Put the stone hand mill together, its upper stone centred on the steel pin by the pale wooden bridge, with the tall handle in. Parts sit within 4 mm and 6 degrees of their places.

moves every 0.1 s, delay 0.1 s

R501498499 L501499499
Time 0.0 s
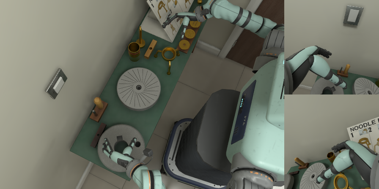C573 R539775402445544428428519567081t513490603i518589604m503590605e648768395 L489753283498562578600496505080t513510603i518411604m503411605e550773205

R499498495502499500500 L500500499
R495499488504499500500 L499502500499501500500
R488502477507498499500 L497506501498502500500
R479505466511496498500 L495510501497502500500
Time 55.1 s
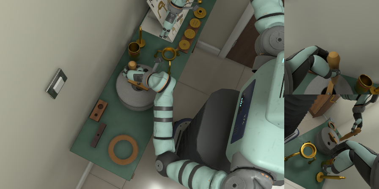C573 R534791411488599506454500411032t513517605i518562606m503561605e598695427 L499780365488571570599500516023t513480604i518445605m503443605e532766265

L525524517500510500500e503500506
L515520508501508500500
L507512502
L502505499500502499500
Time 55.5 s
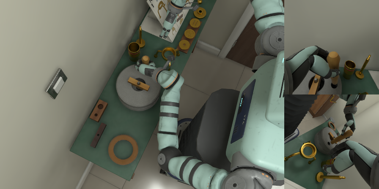C573 R534791411488599506454500411032t513517605i518562606m503561605e598695427 L511789373499571571600501501023t513480604i518445605m503443605e533766268

L501500499
L501498499500500500500
hold
hold
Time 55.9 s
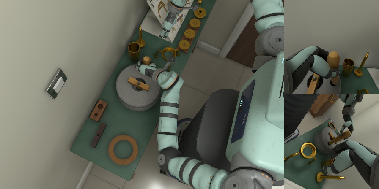C573 R534791411488599506454500411032t513517605i518562606m503561605e598695427 L511791374501571571600500499023t513480604i518445605m503443605e533766268

L500500499498500500500
L499502500496500501500
L500504501496500501500
L500506500497500501500
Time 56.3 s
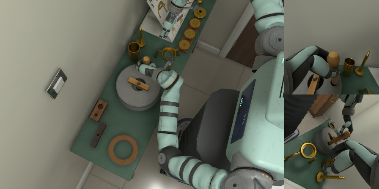C573 R534791411488599506454500411032t513517605i518562606m503561605e598695427 L511792374500573568600501499023t513480604i518445605m503443605e534766269

L500509499498500501500
L501510499
L501512499
L501512498e500499502
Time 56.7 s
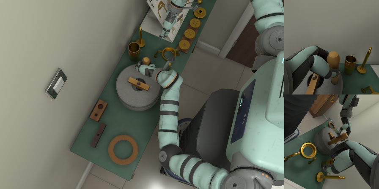C573 R534791411488599506454500411032t513517605i518562606m503561605e598695427 L511796374499575566600502499023t513480604i518445605m503443605e535766270

L500510498
L500506499
L501503499
hold
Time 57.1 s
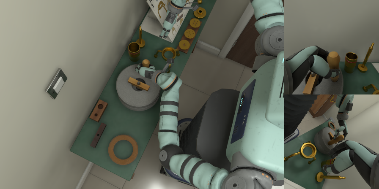C573 R534791411488599506454500411032t513517605i518562606m503561605e598695427 L511801374499575566600501499023t513480604i518445605m503443605e535766270

hold
Lt500490498i500506499m501504499
L500497499t500496499i500502499m500502499
Lt500501500i500499500m500499500
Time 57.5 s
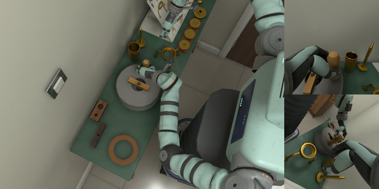C573 R534791411488599506454500411032t513517605i518562606m503561605e598695427 L511802374499575566600501499024t513480605i518445605m503443605e535766270

L501497498t500501500i500499500
L501496498t500502500i500498500m500498500
L501496498t500502500i500497500m500497500
L501496495t500505500i500494500m500494500
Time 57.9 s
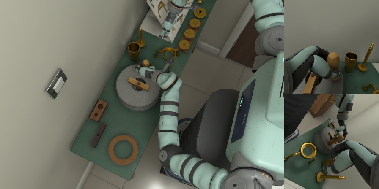C573 R534791411488599506454500411032t513517605i518562606m503561605e598695427 L511801374499575566600501499028t513482605i518443605m503441605e535766270

L500494491t500510500i500489500m500490500
L500491484t500514500i500485500m500486500
L501487476t500516500i500482500m500483500
L500483468t500517500i500482500m500482500e493505472
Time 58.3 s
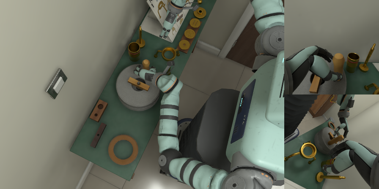C573 R534792411488599506454500411032t513517605i518562606m503561605e598695427 L511798369499575566600501499052t513494605i518429605m503429606e534768266

L500480463t500515499m500485500e492504468
L500479461i500492498e494505467
L501480462t500505499e496504468
R501498499 L501485470
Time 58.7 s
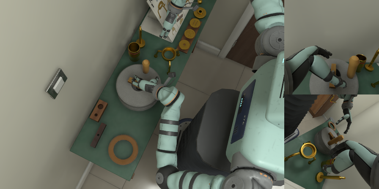C573 R534791411488599506454500411032t513517605i518562606m503561605e598695427 L511789351499575566600502499080t513510603i518414605m503411606e532771249

L500489481
L501495491
L501498497
hold
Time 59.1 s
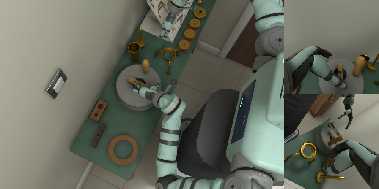C573 R534791411488599506454500411032t513517605i518562606m503561605e598695427 L511787347499575566600501499080t512511603i518415605m503411606e532771244

hold
hold
hold
hold
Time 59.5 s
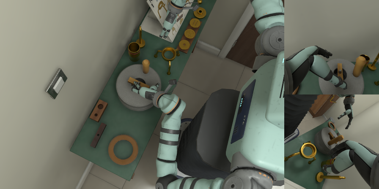C573 R534791411488599506454500411032t513517605i518562606m503561605e598695427 L511787347499575566600501499080t513511603i518415605m503411606e532771244

hold
hold
hold
hold
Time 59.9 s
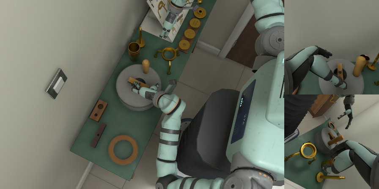C573 R534791411488599506454500411032t513517605i518562606m503561605e598695427 L511787347499575566600501499080t513511603i518415605m503411606e532771244

done
